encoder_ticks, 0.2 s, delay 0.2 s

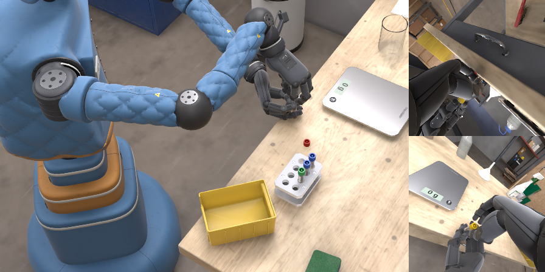R joints 100 29 -88 82 55 -103 102, 646 -237 88, 0 0 -100, 59 -81 0, 25, tips 17 26 124, 25 67 124, 6 67 124, -13 40 66. L joints 82 -7 -97 54 -2 1 -22, 659 -237 30, 88 -48 -3, 46 82 33, 0, tips 27 -50 119, 25 -60 123, 6 -33 82, -13 -48 117. Torso joints 304. Camera 314 -1375 1409, 5 62 -78, 98 -17 -7
3189,2378,1049,2983,2678,871,3206,25,17,26,124,25,67,124,6,67,124,-13,40,66,2985,1966,942,2658,2022,2063,1801,0,27,-50,119,25,-60,123,6,-33,82,-13,-48,117,304

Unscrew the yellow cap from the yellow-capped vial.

3188,2376,1048,2981,2678,871,3206,14,17,32,123,25,63,124,6,63,124,-13,40,67,2984,1966,942,2657,2021,2064,1800,0,26,-65,110,24,-48,118,6,-38,92,-12,-39,112,304
